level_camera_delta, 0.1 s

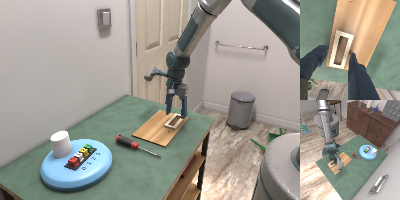R 94 493 907, -9 100 5, -87 -10 49, 61. Base. Camera 551, 0 43 90, 100 -1 0

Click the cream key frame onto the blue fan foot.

R501519501500501500500 B500500500
